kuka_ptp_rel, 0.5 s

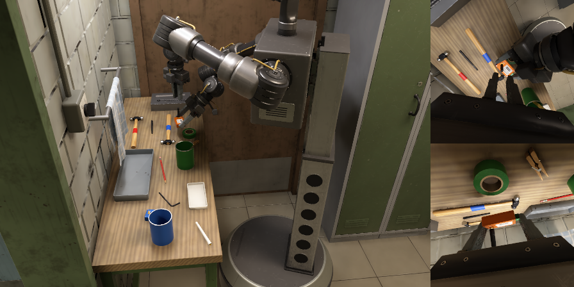R joints 54 29 -80 125 -54 -67 118, 481 -59 85, 64 36 -68, -49 87 0, 69. L joints 108 -14 -111 78 -68 23 -111, 494 -81 195, 0 0 -100, -91 42 0, 18. Torso joints 757. Base. Camera -58 1333 971, 22 -80 -56, -97 -26 -1

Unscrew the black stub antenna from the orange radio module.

R: PTP_REL {A1 -0.01, A2 0.01, A3 0.00, A4 0.05, A5 -0.03, A6 -0.04, A7 0.04}
R: GRIP(59.0)
L: PTP_REL {A1 -4.14, A2 -0.30, A3 -2.42, A4 -0.47, A5 2.10, A6 -3.51, A7 -0.04}
